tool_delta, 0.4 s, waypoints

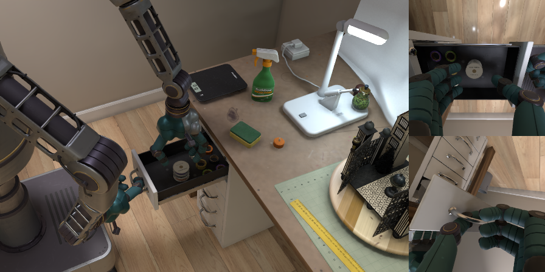R -226 1337 1033, 43 35 83, -87 41 28, 0, tips 0 0 232, 37 18 174, 0 18 173, -37 18 174. L -63 1252 1097, 0 100 0, -89 0 -45, 84, tips 0 57 232, 37 -56 234, 0 -56 234, -37 -56 234. Camera 1378, 2 72 69, 100 -3 0

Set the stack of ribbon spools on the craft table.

R501501500500500501500t500501500i500500500m500500500r500500500 L501489577501500499498t500500500i500502501m500502501r500502501
